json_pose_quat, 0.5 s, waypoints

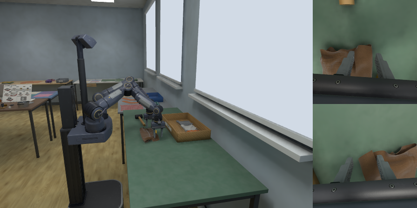R 550 -172 45, 0 0 -100, -100 -1 0, 48. L 523 82 39, 0 0 -100, 100 1 0, 43. Base. Camera 260 -1587 688, 19 95 -25, 98 -19 0
{"right": {"position": [0.550, -0.172, 0.045], "rotation": [0.002, -0.711, 0.704, -0.001], "gripper": 0.048}, "left": {"position": [0.523, 0.082, 0.039], "rotation": [0.001, -0.704, -0.710, -0.002], "gripper": 0.043}, "base": [0.000, 0.000, 0.000]}

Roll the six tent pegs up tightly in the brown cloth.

{"right": {"position": [0.549, -0.172, 0.024], "gripper": 0.049}, "left": {"position": [0.522, 0.082, 0.024], "rotation": [0.000, -0.704, -0.710, -0.003]}}
